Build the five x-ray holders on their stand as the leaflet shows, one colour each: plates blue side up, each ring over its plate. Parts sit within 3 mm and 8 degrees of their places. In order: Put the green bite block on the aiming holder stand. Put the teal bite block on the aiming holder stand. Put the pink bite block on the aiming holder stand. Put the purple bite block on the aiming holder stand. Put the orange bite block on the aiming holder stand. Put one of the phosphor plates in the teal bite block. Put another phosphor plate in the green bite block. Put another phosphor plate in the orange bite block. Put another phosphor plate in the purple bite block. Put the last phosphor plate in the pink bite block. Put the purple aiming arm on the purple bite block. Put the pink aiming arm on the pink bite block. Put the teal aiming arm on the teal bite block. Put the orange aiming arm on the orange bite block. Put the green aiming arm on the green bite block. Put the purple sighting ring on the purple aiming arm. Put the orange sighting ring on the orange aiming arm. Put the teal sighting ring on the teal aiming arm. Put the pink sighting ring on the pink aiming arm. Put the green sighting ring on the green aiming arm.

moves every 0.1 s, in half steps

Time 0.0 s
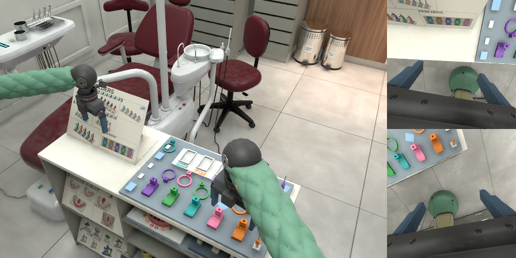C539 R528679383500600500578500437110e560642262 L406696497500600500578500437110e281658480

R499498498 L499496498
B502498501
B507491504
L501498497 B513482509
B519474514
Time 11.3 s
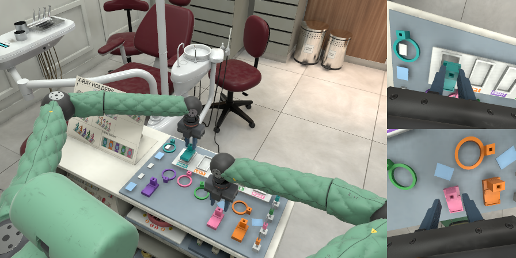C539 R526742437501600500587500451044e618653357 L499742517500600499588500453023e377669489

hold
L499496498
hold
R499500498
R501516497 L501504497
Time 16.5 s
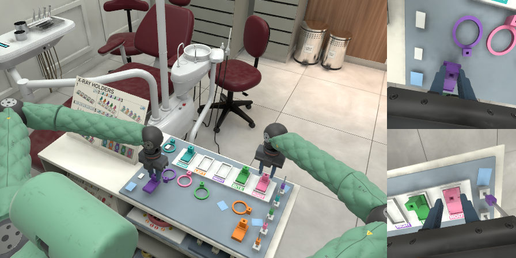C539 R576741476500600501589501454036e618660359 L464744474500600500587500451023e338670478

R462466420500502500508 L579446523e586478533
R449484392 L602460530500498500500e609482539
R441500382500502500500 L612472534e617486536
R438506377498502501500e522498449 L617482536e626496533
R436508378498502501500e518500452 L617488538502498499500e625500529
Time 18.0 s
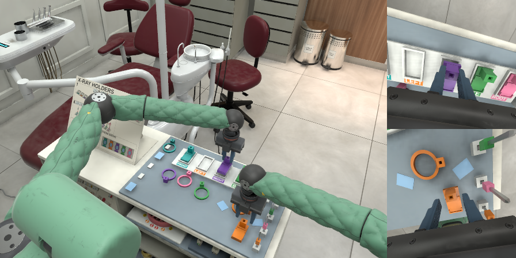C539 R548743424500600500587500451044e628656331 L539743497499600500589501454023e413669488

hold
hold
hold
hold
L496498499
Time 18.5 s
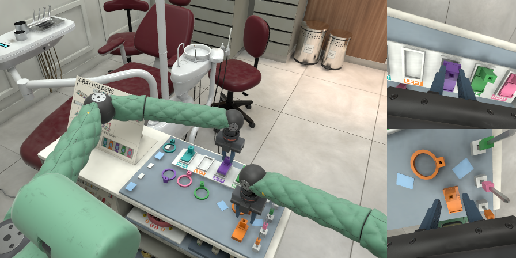C539 R548743424500600500587500451044e628656331 L539743497499600501588501453023e413669488

L494496500
hold
hold
hold
R497514499 L496504501501498497500
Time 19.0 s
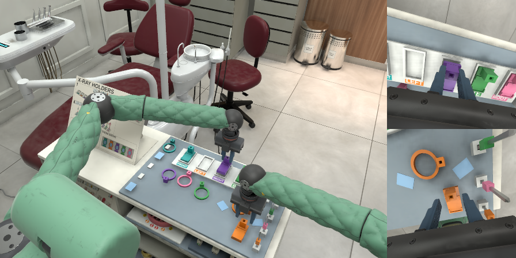C539 R548743424500600500587500451044e628656331 L538743497500600501589501454023e413669488

R497530499500502500500 L494510502
R496532499 L494514502
R496522499 L498514501
R497512499 L497510499
R497506499500500500474 L497508499502500499512
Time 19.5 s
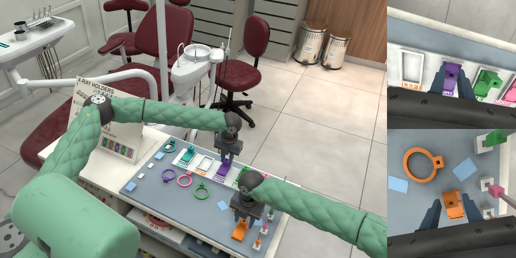C539 R548750424500600500587500450044e628660333 L538747498500600501589500454023e412671488

hold
hold
hold
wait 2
R497496499500500500493 L497494499
L497472499e512494498
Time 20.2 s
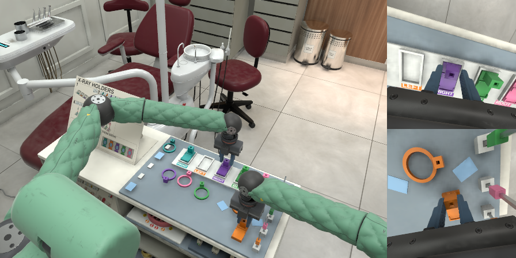C539 R548750424500600500587500450024e628660333 L538747498500600502589500454035e412671489

R496494501 L491452497e499482498
R494478513 L453450485e467478502
R486462530 L412466474500502500505
R472458564e473478567 L380478467
R462468592499498498500 L368490462
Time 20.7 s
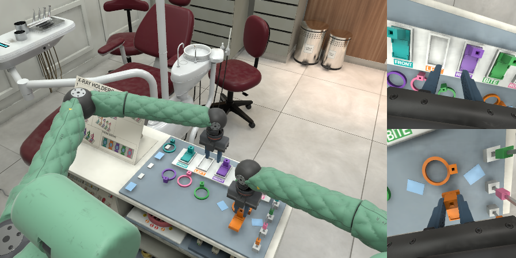C539 R545744434500600500587500451024e626657339 L519738493501600502589500454040e396665489

R456476611 L364498462496500501500
R454480618 L365502459496502501500e385506488
R454484620 L365502457e379506482
R454486618502498499500 L368500456e383508476
R454488618 L368502456e383510470
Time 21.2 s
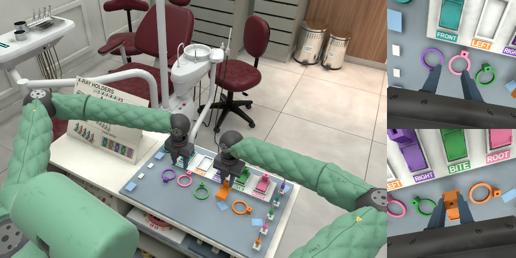C539 R534740465500600499588499452024e612655367 L485738483501600501588500453040e362665486

R453490622 L365504457498502501500
R455492621e421514601 L365504459
R456496619503498501500 L369504458499502503500
R459500614 L375504458
R463506602 L385506461
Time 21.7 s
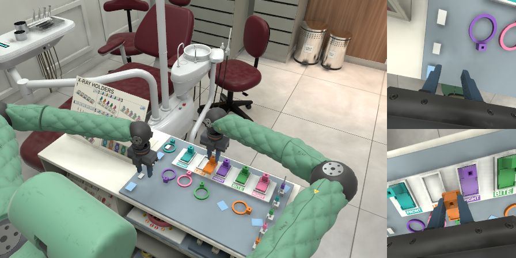C539 R522739497500600499588500453024e593658392 L450740474501600501588500452040e327669473

R472512582 L404504468
R481516559 L429502474498502501500e438510457
R493512530502498499500 L462498485
R501504508
R503498497502500499500
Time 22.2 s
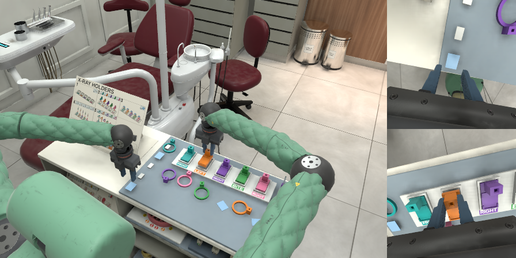C539 R518743508500600500589500454024e583662401 L437741470501600500587499451040e312671463

L501498497
R499496498
hold
hold
R503496497 L503496497
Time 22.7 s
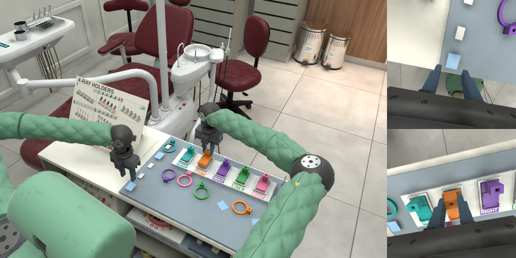C539 R518743508500600500588500453024e583661402 L437741470501600500587499451040e311671463

R504496494 L504494494
hold
hold
R499496498
hold
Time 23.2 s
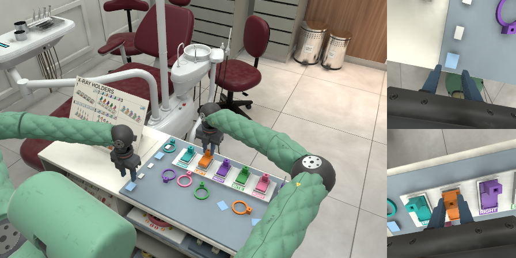C539 R518742508500600500588500453024e583661401 L437741470500600500587499451040e312671463

L501512497
L503542497
R501500497 L503560497501500502500
R501508497 L503554497
R501512496502500499500 L501538497
